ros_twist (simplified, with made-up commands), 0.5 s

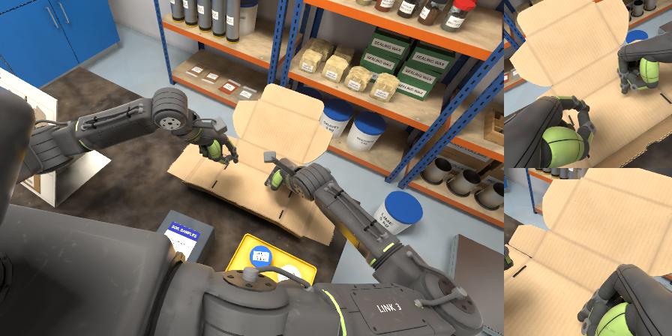R 452 -237 36, -4 43 -90, 99 -12 -11, 0, tips 21 44 80, 18 46 124, 6 44 74, -10 40 66, -22 39 60. L 412 -102 116, -36 -17 -92, -89 37 28, 0, tips 32 -78 94, 28 -109 122, 5 -40 64, -10 -37 59, -22 -37 54. Base. Camera 9 -214 702, 59 4 -81, 17 -98 7

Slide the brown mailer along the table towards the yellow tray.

right_twist: {linear: {x: 0.020, y: 0.057, z: -0.054}, angular: {x: 0.00, y: 0.00, z: 0.00}}
right_gripper: {position: 0.000}
right_thumb: {thumb_x: 0.000, thumb_y: 0.000, thumb_z: 0.000}
right_index: {index_x: 0.000, index_y: -0.002, index_z: 0.000}
right_middle: {middle_x: 0.000, middle_y: 0.000, middle_z: 0.000}
right_ring: {ring_x: 0.000, ring_y: 0.000, ring_z: 0.000}
right_little: {little_x: 0.000, little_y: 0.000, little_z: 0.000}
left_twist: {linear: {x: 0.023, y: 0.091, z: 0.030}, angular: {x: -0.21, y: 0.18, z: 0.12}}
left_gripper: {position: 0.000}
left_thumb: {thumb_x: 0.000, thumb_y: 0.000, thumb_z: 0.000}
left_index: {index_x: 0.000, index_y: 0.000, index_z: 0.000}
left_middle: {middle_x: 0.000, middle_y: 0.000, middle_z: 0.000}
left_ring: {ring_x: 0.000, ring_y: 0.000, ring_z: 0.000}
left_little: {little_x: 0.000, little_y: 0.000, little_z: 0.000}
cmd_vel: {linear: {x: 0.000, y: 0.000}, angular: {z: 0.000}}
